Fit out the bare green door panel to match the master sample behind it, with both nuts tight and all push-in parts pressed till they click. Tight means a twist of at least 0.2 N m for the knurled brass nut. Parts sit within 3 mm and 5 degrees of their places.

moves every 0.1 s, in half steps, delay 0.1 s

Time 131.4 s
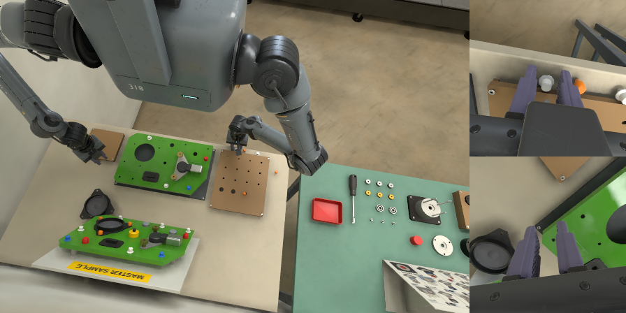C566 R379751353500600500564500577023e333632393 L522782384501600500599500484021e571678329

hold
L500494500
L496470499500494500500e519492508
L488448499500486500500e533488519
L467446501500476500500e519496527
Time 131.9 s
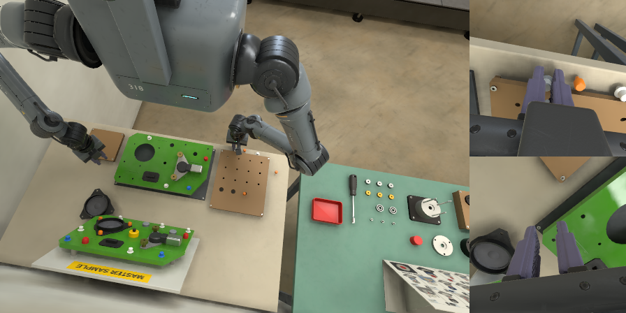C566 R379751353500600500564500577023e333632393 L521779384501600500599500486011e573677329

L441454500500468502500e493510525
L424464500498464500500e475520523
L422472500498464500500
L422478502500466500500
L422480500500466500500
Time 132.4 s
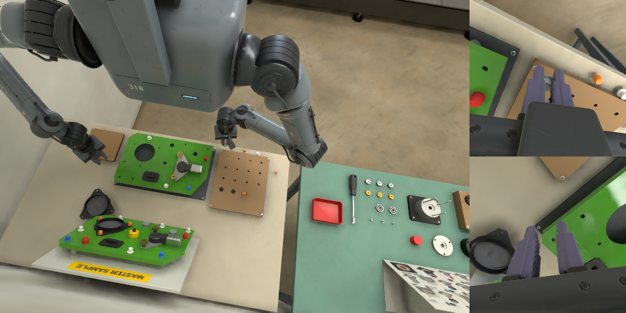C566 R379751353500600500564500577023e333632393 L504767384500600500598500518011e569681338

L420480499500464500500
L418482499500464500500
L420482501500466500500
L420480501500466500500
L420482499500466500500
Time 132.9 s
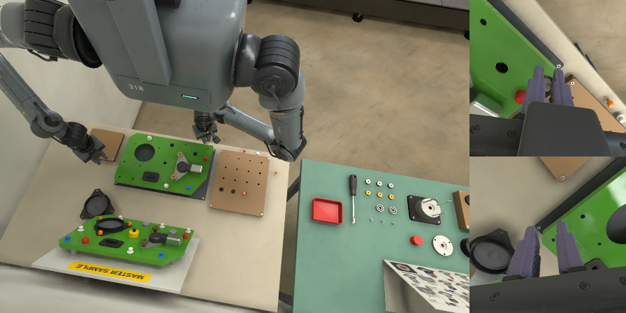C566 R379751353500600500564500577023e334632393 L481761385500600501586499550011e554687345

L420486499500466500500
L422498502500464500500
L428510501500466500500
L455522501500478502500
L482530498498488502500
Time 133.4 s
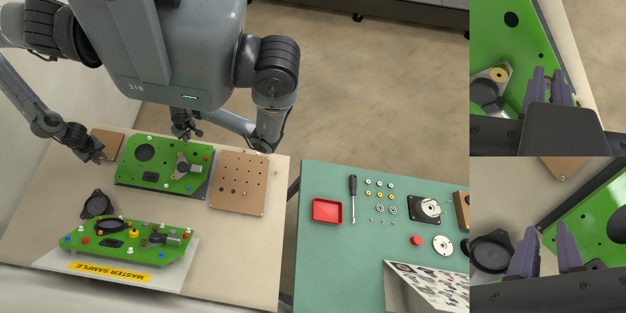C566 R379751353500600500564500577023e334632393 L462760384500600501567499574011e540690353

L498522500
L500508500
hold
hold
L500510502502500500500
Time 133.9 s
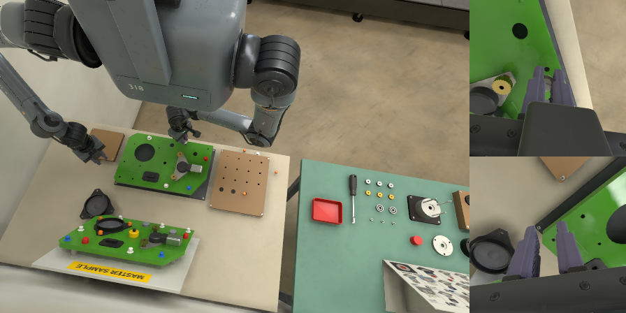C566 R379751353500600500564500577023e333632393 L460764384500600500563500577011e539690357

L498518502
L500518502
L500514502
L500514500
L500514500
